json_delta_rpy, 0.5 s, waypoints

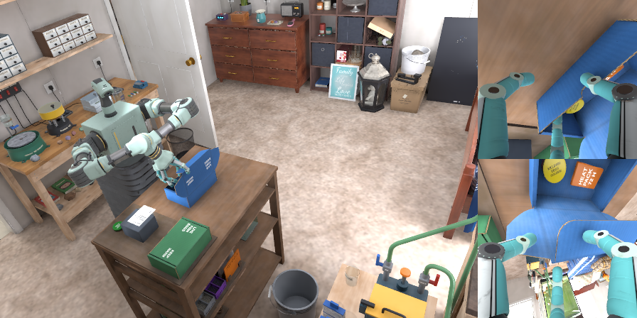R 588 -110 1052, 36 37 -86, 25 85 47, 75, tips 0 -44 146, 44 25 146, -36 21 146. L 420 -47 901, 30 6 -95, 27 95 15, 78, tips 0 47 146, 41 -23 147, -41 -24 147. Base. Camera 1627 -948 2053, -51 62 -60, 83 55 -13

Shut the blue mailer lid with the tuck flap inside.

{"right": {"position": {"x": 8.9, "y": -2.9, "z": 16.2}, "rotation": {"roll": -14.7, "pitch": -10.5, "yaw": 16.8}, "grip": 0.54, "thumb": {"thumb_x": 0.0, "thumb_y": -3.8, "thumb_z": 1.1}, "index": {"index_x": -5.5, "index_y": -3.2, "index_z": -0.2}, "middle": {"middle_x": -4.7, "middle_y": 2.9, "middle_z": 1.3}}, "left": {"position": {"x": -0.7, "y": 0.0, "z": -0.2}, "rotation": {"roll": 0.1, "pitch": 0.0, "yaw": -0.1}, "grip": 0.52, "index": {"index_x": -0.2, "index_y": -0.6, "index_z": 0.3}, "middle": {"middle_x": 5.9, "middle_y": 1.5, "middle_z": -0.3}}, "base": {"forward": -0.1, "left": -0.1, "turn_left": 0.0}}
